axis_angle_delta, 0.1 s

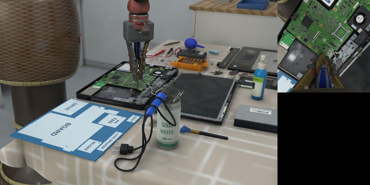R 440 -340 62, -1 0 -100, 96 28 -1, 11. Base. Camera 416 -1443 457, 2 92 -39, 100 -2 1

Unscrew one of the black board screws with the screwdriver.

position: 0.1 0.0 0.0; rotation: -0.10 -0.61 -0.78 0.3; gripper: 0.1
base: 0.0 0.0 0.0
